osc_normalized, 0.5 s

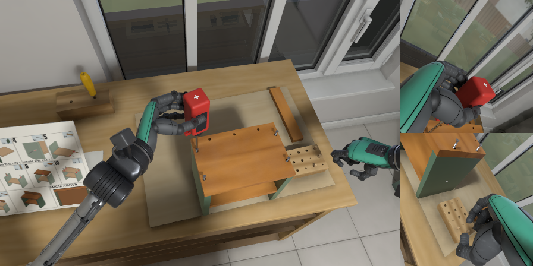R 570 -198 188, -1 0 -100, 60 80 0, 10, tips 17 29 106, 18 65 108, 7 43 74, -10 41 66, -21 39 59. L 566 214 416, 46 -85 -24, -88 -48 -1, 36, tips 19 -20 125, 22 -71 126, 5 -71 125, -12 -70 121, -27 -65 109. Base. Camera 245 174 880, 50 4 -87, 10 -100 1

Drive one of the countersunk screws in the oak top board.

[0.000, 0.000, 0.000, 0.000, 0.000, 0.000, 0.80, 0.000, 0.000, 0.000, 0.000, 0.000, 0.000, 0.000, 0.000, 0.000, 0.000, 0.000, 0.000, 0.000, 0.000, 0.000, 0.002, 0.000, -0.008, 0.000, 0.000, 0.000, 0.56, 0.000, 0.000, 0.000, 0.000, 0.000, 0.000, 0.000, 0.000, 0.000, 0.000, 0.000, 0.000, 0.000, 0.000, 0.000, 0.000, 0.000, 0.000]
